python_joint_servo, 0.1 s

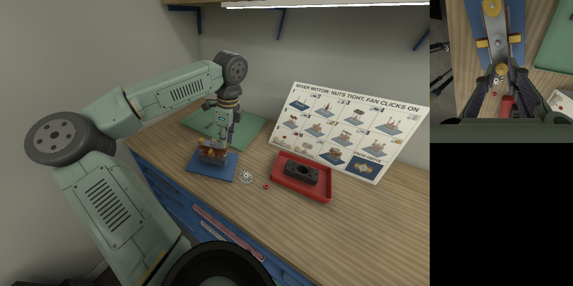R joints -59 110 69 111 63 100 -127, 636 -12 1004, 0 0 -100, 93 -37 0, 22. Torso joints 613. Base. Head 3 42. Camera 239 4 1350, 74 4 -67, 5 -100 0
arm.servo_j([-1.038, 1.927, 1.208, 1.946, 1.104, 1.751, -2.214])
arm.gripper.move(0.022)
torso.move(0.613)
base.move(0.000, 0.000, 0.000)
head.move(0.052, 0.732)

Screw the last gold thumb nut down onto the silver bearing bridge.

arm.servo_j([-1.012, 1.862, 1.171, 1.947, 1.144, 1.810, -1.718])
arm.gripper.move(0.013)
